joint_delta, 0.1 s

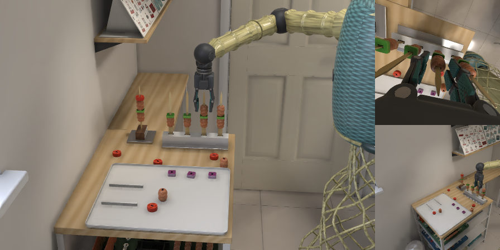R joints 77 49 91 108 80 84 141, 702 -200 186, 0 0 -100, -99 -14 0, 46. Torso joints 825. Base. Camera 287 1757 1049, 22 -88 -43, -97 -24 0

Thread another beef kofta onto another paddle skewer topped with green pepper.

B500500500
